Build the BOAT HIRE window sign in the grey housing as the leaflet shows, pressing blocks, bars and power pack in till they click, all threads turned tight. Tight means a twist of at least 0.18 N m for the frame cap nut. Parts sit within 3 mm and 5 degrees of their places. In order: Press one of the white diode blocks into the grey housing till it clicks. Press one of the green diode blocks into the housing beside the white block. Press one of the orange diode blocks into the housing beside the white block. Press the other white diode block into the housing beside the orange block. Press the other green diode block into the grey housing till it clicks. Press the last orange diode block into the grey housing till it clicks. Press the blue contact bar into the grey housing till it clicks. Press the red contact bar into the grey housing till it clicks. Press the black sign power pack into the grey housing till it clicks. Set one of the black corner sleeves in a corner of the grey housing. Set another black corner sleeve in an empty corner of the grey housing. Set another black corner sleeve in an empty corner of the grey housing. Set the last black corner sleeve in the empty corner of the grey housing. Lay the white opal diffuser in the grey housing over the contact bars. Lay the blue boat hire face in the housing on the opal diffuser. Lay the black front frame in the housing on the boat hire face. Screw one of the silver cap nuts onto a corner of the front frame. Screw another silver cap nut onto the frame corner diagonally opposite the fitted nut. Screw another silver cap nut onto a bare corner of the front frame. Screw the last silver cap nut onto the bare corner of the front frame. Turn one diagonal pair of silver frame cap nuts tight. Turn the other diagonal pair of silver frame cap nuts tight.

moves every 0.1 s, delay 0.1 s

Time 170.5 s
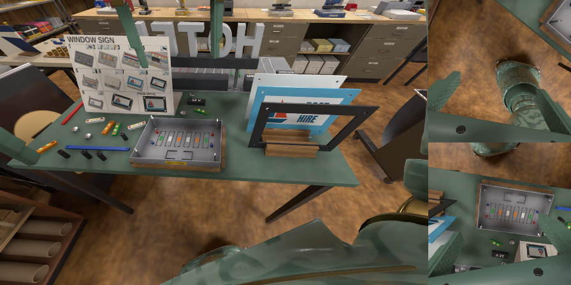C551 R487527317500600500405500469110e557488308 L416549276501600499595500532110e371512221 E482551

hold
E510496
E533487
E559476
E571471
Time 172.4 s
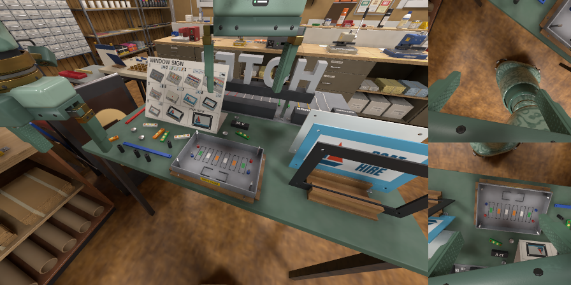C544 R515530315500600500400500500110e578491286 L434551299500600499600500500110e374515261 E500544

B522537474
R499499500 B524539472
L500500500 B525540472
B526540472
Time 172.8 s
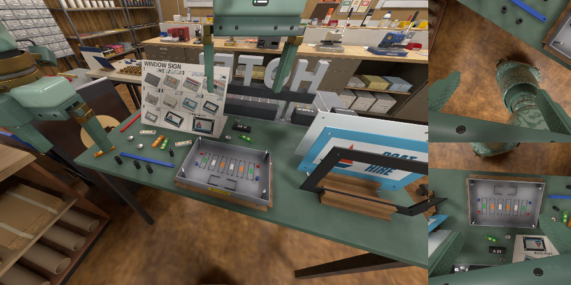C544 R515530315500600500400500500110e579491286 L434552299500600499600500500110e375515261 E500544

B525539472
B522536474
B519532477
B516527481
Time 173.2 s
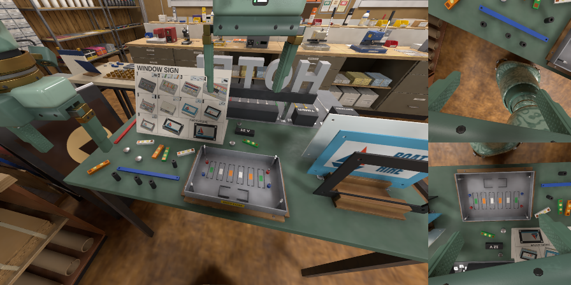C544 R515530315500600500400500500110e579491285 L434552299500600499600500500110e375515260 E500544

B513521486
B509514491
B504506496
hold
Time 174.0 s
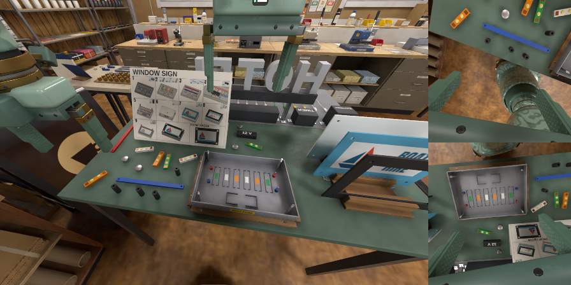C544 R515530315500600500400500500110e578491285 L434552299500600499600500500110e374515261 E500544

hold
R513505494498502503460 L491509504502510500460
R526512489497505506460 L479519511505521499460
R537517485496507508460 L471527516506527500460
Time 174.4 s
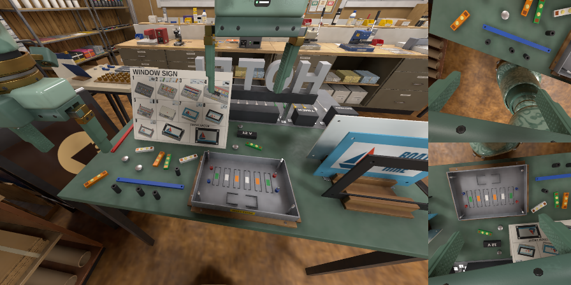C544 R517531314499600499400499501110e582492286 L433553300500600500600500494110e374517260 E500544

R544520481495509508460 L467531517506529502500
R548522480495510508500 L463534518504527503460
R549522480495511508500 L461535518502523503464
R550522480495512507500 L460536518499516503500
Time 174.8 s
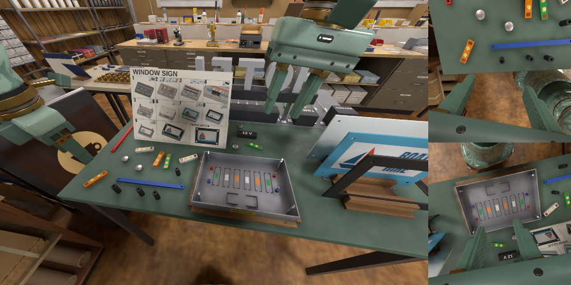C544 R535539307486599494402487514040e606503280 L419566307502600507589501454064e368530253 E500544

R550523480496513506500 L461536517496510503500
R551523480496515505500 L465535515495506502500
R551522481497515503500 L472534512496502501500
R551523481498516501500 L483533507498500501500
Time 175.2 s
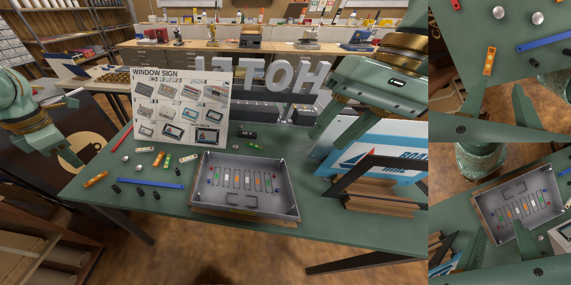C544 R556549298474596492409478535040e627518264 L402582315501600502579501439038e366537250 E500544

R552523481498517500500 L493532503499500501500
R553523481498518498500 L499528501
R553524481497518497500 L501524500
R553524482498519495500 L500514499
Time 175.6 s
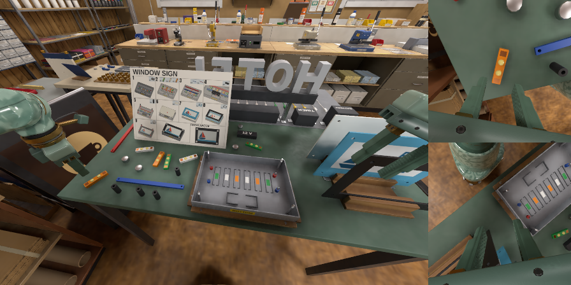C544 R578559291472596497421478557040e638532241 L398596317500600500579500439038e366540251 E500544

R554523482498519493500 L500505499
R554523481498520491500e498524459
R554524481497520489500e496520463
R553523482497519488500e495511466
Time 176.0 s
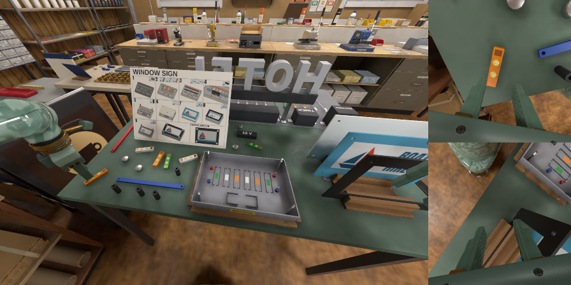C544 R601570283480598501439486578040e640544221 L398600317500600500579500439038e366541251 E500544

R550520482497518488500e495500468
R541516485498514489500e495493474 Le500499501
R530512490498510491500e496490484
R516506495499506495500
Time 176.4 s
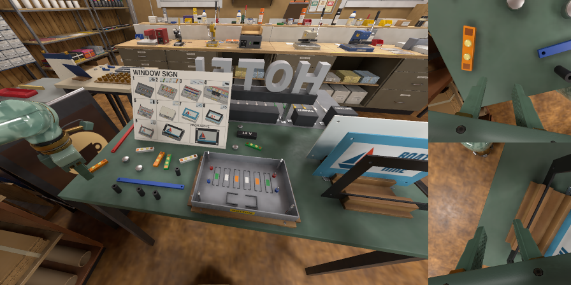C544 R621579276495600501459497591040e637546208 L398600317500600500579500439038e366541252 E500544

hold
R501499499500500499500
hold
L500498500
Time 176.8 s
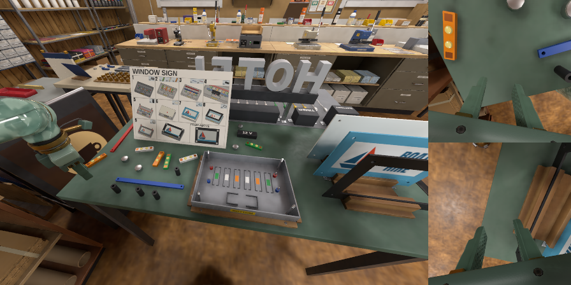C544 R626580274500600500464500593040e637544205 L398599317500600500579500439038e366541251 E500544

R500500500 L503488501
L509478503
L523478507500504500500
L536484511500507500500
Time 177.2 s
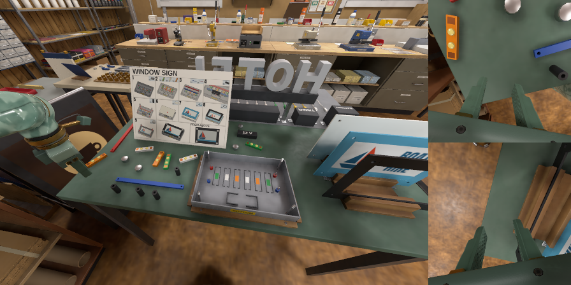C544 R626580274500600500464500593040e637544205 L400595317500600500579500439038e367539252 E500544

L546492514500509500500
L552497516500510499500
L555499517500510499500
L555500517500510499500
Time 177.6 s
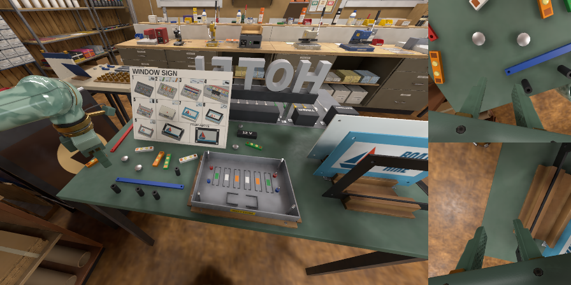C544 R626580274500600500464500593040e637544205 L418590323500600500571500429038e373538266 E500544

L554500516500510499500
L554500516500510500500
L554500516501510500500
L554500516501509499500
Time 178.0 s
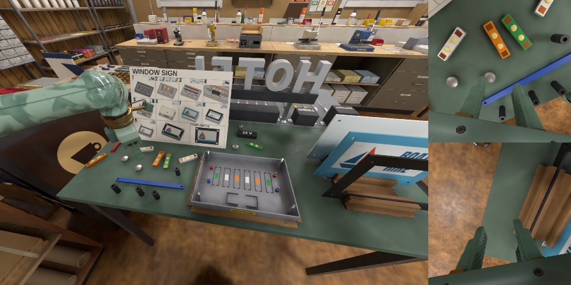C544 R626580274500600500464500593040e637544205 L442590330500600499559500419038e386537283 E500544

L554500516500509499500
L553501516500510499500
L545508514501509500500
L534516511501507500500
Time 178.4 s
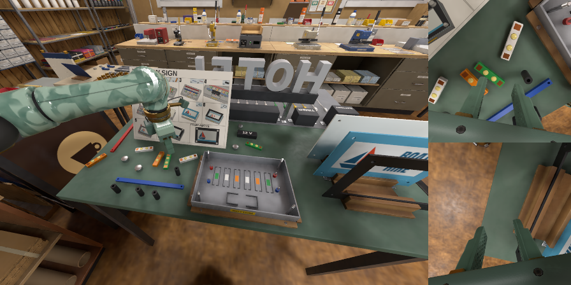C544 R626580274500600500464500593040e637544205 L466591337500600499547499412038e405537297 E500544

L520520506
L508519503
L502512501
L500504501
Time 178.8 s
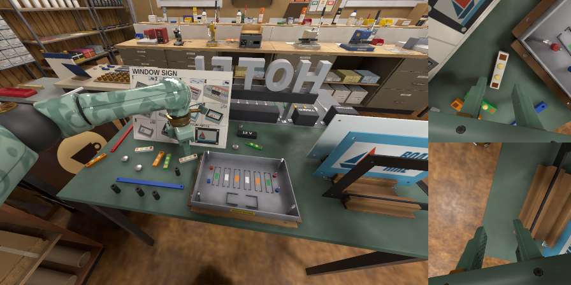C544 R626580274500600500464500593040e636544205 L476598340499600500541500409038e415542301 E500544

hold
hold
hold
hold
hold
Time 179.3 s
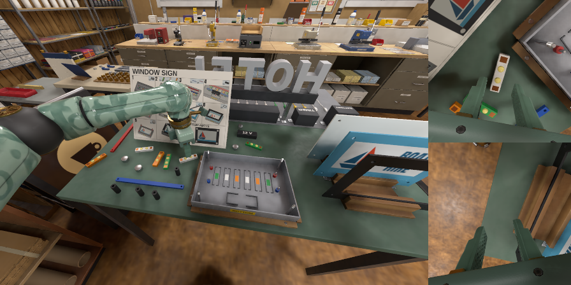C544 R626580274500600500464500593040e637544205 L476599341500600500541500409038e415543301 E500544

L499499499
hold
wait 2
L501511500499502500500
L502522501499504499500
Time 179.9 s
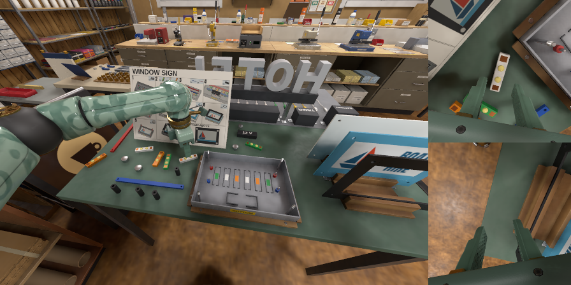C544 R626580274500600500464500593040e637544205 L476599340500600500541500409038e414543301 E500544

L501525501
L500521500
L500512499
hold
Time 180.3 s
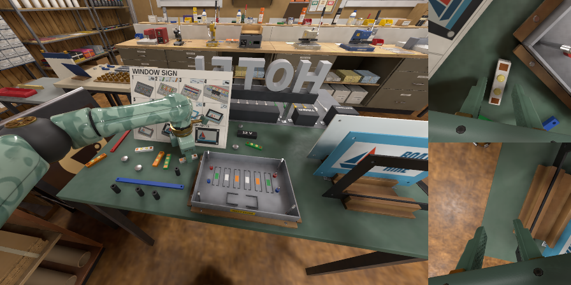C544 R626580274500600500464500593040e637544205 L476609341501600499538499407038e415549301 E500544

hold
L500500500500500500462
hold
hold
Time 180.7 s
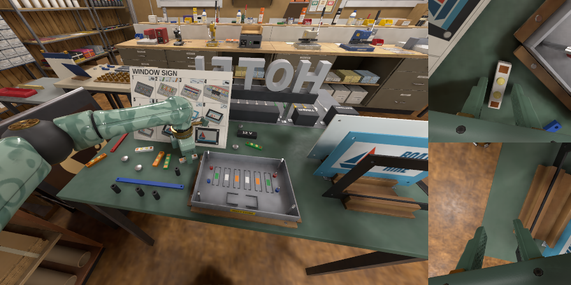C544 R626580274500600500464500593040e637544205 L477610341501600499538499408020e415550301 E500544

hold
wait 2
L500484500
L501468499
L505457496500499500500
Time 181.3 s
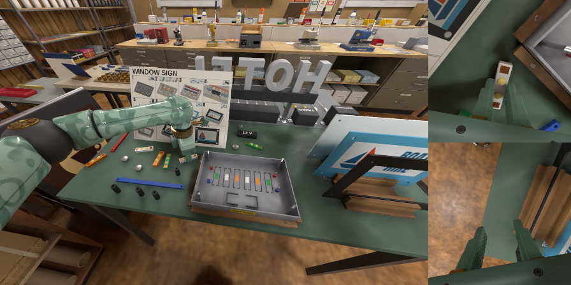C544 R626580274500600500464500593040e637544205 L477608341501600499538499408017e415548301 E500544

L512456493500495500500
L526467485500481500500
L539482478500466500500
L547492473500459500500
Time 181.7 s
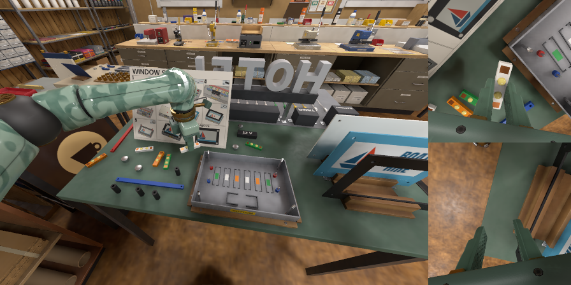C544 R626580274500600500464500593040e637544205 L483591337501600500550499413017e418536302 E500544

L550497471500458500500
L550502471500458499500
L546508473500460499500
L534520480499472499500
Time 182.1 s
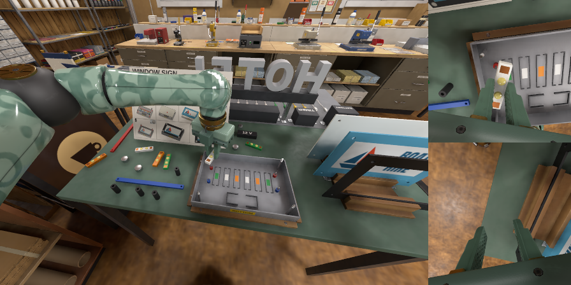C544 R626580274500600500464500593040e636544205 L503590325499600500591501459017e434526304 E500544

L521530488500486499500
L509532494500495499500
L502527497
L500515499
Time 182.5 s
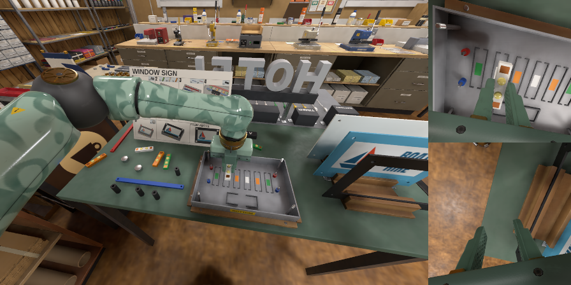C544 R626580274500600500464500593040e636544205 L514601319500600500599500485017e444530304 E500544

L500504500
L500500500
hold
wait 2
L498505501501499500500
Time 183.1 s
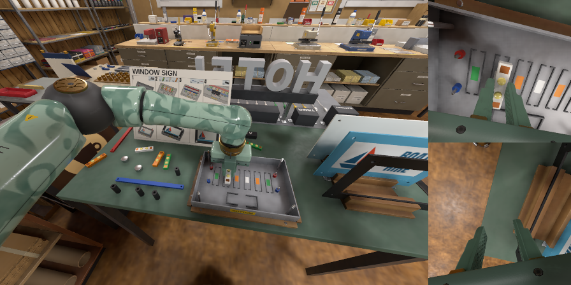C544 R626580274500600500464500593040e637544205 L514605319500600500599500485017e444532305 E500544

L496511502
L496513501
L498510500
L500509500
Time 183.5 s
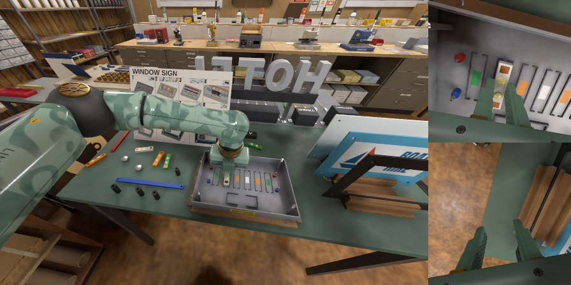C544 R626580274500600500464500593040e637544205 L513609320500600501599500486017e444535305 E500544

L500512500
hold
L499511500
hold
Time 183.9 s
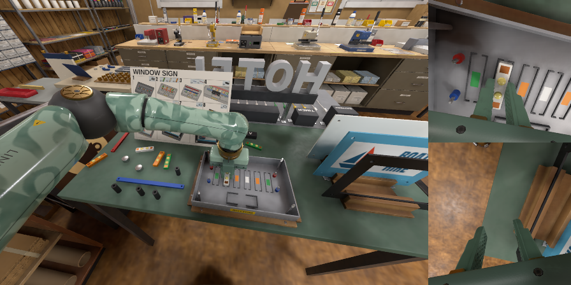C544 R626580274500600500464500593040e637544205 L513610321500600501599500486017e444535306 E500544

hold
L499506500
L499502500500500501510
L499501500500500501508
hold
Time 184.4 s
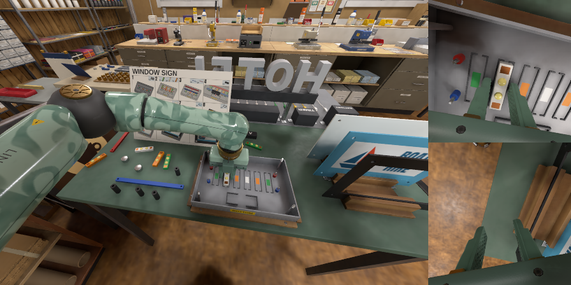C544 R626580274500600500464500593040e636544205 L512610320499600501599501486026e444535305 E500544

hold
hold
hold
L500485500
L499470500500500500505
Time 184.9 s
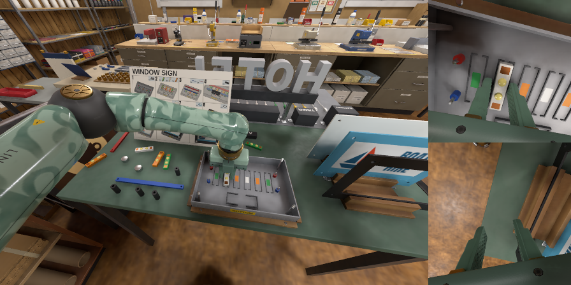C544 R626580274500600500464500593040e636544205 L512610320499600501599501486025e444535305 E500544

L494460501
L486458504
L471468509500498500500
L456483513499495500500
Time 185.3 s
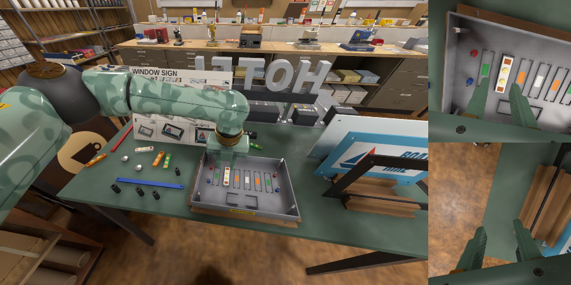C544 R626580274500600500464500593040e636544205 L510594321499600501599501486030e440525304 E500544

L448493515499495500500
L447499515500495500500
L447501515500495500500
L446500516499495501500
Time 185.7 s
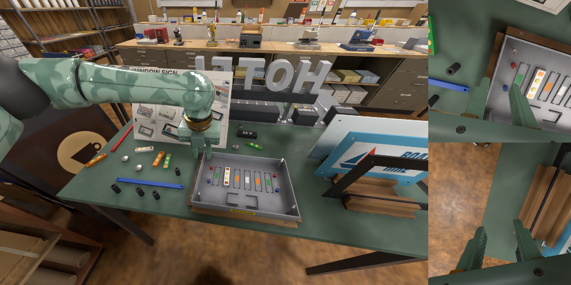C544 R626580274500600500464500593040e637544205 L489590327500600501600500493030e422523301 E500544

L446500516499496501500
L448502515500496501500
L456510512500496500500
L467516509500497500500
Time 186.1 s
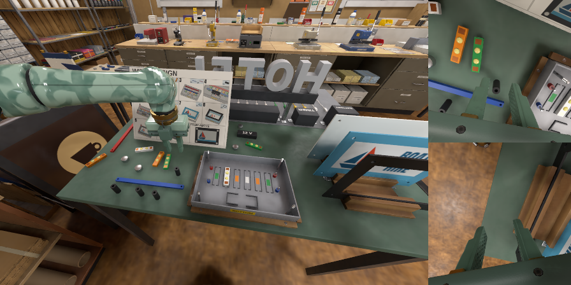C544 R626580274500600500464500593040e637544205 L466590334500600500600500500030e405525295 E500544

L480520506500498501500
L491519502
L498512500
hold
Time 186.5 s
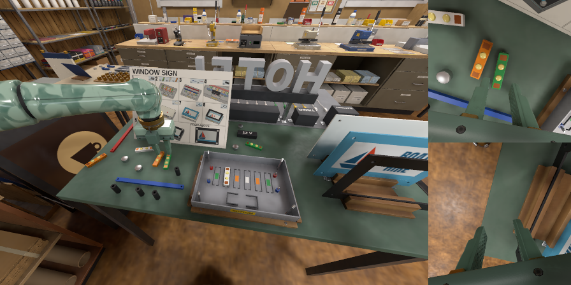C544 R626580274500600500464500593040e637544205 L456598337500600500600500503030e400530293 E500544

L500499500
hold
hold
hold
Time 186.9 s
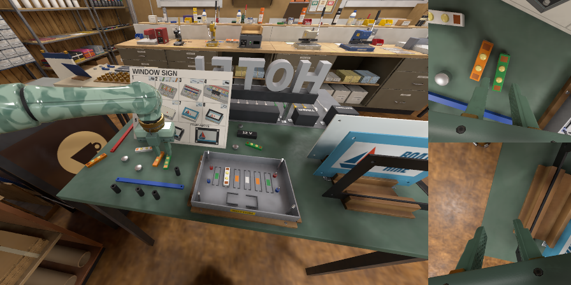C544 R626580274500600500464500593040e637544205 L456599337500600500600500503030e400530293 E500544

L500512501500500499500
L501523502500499499500
L500526502
L500522500
